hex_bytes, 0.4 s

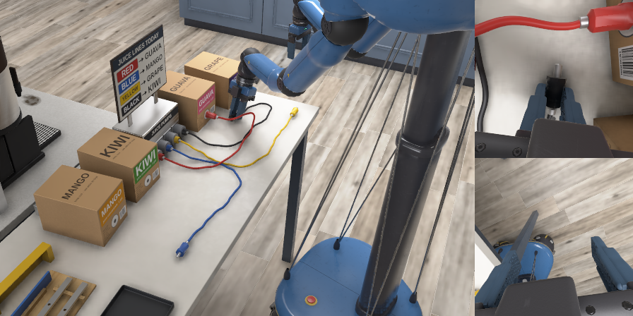R 269 1012 2040, 0 100 0, 63 0 78, 94. L 15 1116 1714, -23 94 -23, -72 0 69, 22. Base. Camera 1133, 1 61 79, 100 -2 0

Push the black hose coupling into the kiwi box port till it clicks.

8008008008008008000009197D56597C87FC89EFFF800800800
